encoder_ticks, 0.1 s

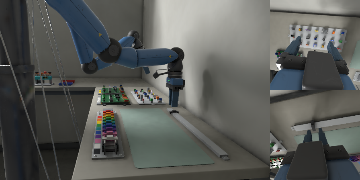R joints -25 36 59 0 -95 18, 589 18 53, 0 -1 -100, 12 -99 1, 26. L joints 23 8 122 0 -105 -23, 492 391 182, 39 16 -91, 3 -99 -16, 94. Torso joints 761. Base. Camera 368 -916 278, 4 98 -17, 100 -4 2
1766,2454,2714,2044,971,2248,26,2310,2138,3437,2048,853,1786,94,761,0,0,2048

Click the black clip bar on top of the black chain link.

1763,2474,2657,2046,1013,2262,26,2310,2137,3438,2048,852,1786,94,761,0,0,2048
